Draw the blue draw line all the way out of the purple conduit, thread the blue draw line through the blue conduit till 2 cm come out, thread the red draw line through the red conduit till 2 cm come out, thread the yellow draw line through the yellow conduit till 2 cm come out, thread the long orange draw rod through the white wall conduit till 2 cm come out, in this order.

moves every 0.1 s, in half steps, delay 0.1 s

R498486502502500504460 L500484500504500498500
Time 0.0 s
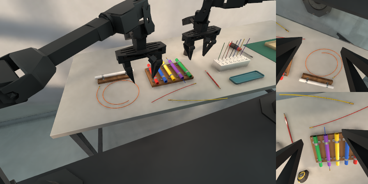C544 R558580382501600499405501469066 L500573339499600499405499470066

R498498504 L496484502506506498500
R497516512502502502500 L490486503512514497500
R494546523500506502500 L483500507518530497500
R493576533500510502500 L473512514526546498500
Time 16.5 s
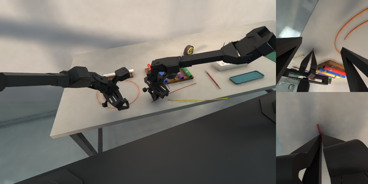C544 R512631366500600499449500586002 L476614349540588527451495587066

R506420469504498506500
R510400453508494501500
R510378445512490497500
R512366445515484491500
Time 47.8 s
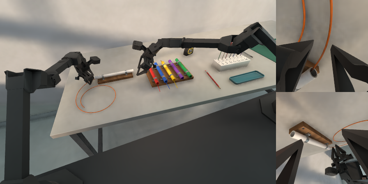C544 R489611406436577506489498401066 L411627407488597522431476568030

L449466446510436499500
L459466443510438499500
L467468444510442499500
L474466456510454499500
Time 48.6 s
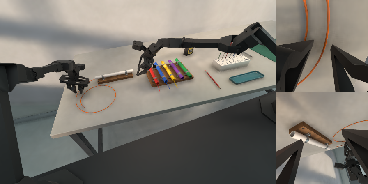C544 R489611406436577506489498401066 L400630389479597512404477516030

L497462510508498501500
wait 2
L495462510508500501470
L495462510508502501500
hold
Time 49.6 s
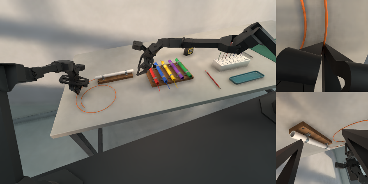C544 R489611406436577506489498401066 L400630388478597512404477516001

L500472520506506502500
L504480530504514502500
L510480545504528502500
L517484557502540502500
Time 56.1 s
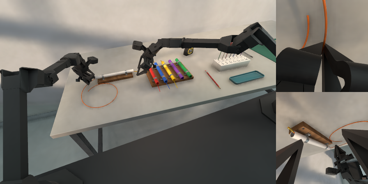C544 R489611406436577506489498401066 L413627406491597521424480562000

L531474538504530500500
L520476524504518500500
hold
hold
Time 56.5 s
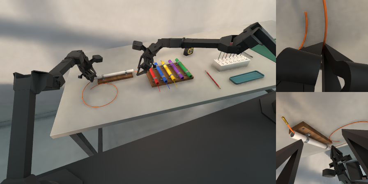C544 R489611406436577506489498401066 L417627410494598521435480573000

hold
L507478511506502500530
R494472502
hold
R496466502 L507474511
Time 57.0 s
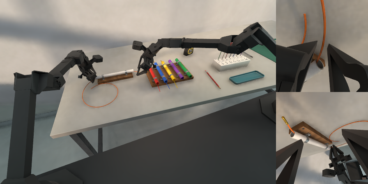C544 R489611406436577506489498401066 L417627411494598521435480574030

R498446502505500510500 L505452514510500499500
R502422502507500511500 L505428514512500499500
R508404499 L506408505
R512386497 L506388496512500499520
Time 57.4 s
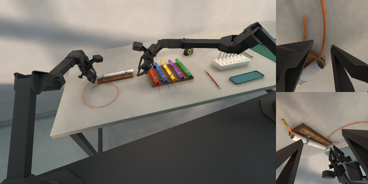C544 R490611406436577506489498401066 L417626411495598521435480574030

R517388493 L506374477510500499500
R521396490 L505368459
R523398490 L503366444
R521402490 L503368438
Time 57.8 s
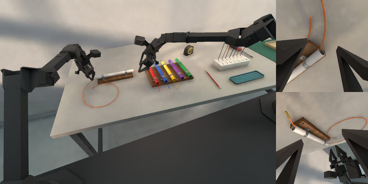C544 R493602404435576506489499401066 L418613406495597522435480574050

R517410493 L501384444
R512422495 L500406456
R508434497 L500432474
L499450486
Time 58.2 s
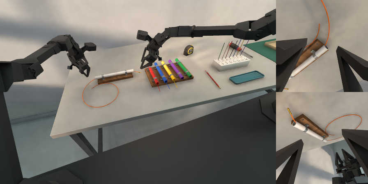C544 R495597403435576507489499401066 L418602398495597523435479573050

hold
hold
hold
hold
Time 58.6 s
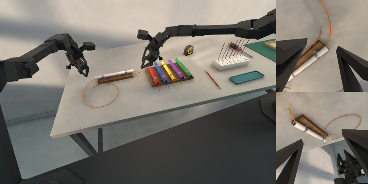C544 R496597402435576506489499401066 L418601396495597522435480574050

L498458502508500501500
hold
hold
hold
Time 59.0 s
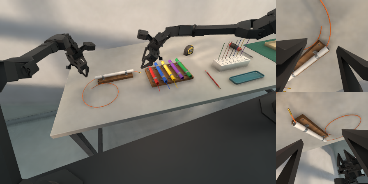C544 R496597402435576506489499401066 L418601396495597522435480574050

hold
hold
hold
hold
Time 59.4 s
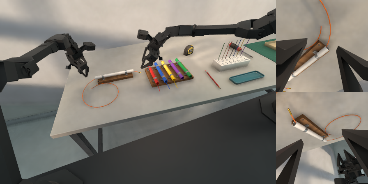C544 R496596402435576506489499401066 L418601396495597522435480574050

done
